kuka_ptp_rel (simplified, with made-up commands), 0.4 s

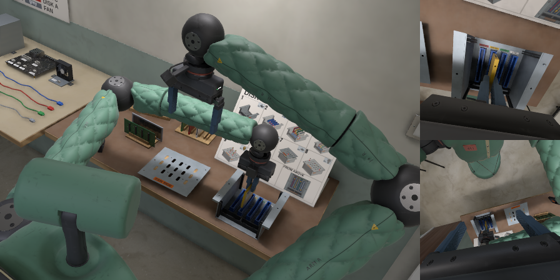R joints 132 29 -75 112 -41 105 -85, 425 0 484, 0 0 -100, 0 100 0, 110. L joints 101 21 -91 102 100 -91 -96, 702 -92 103, 0 0 -100, 5 -100 0, 6. Torso joints 505. Base. Camera -243 -410 1034, 70 37 -61, 55 -82 13

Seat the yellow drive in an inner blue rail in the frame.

L: PTP_REL {A1 -0.47, A2 0.11, A3 -0.53, A4 0.28, A5 -0.58, A6 0.61, A7 0.08}
L: GRIP(0.0)
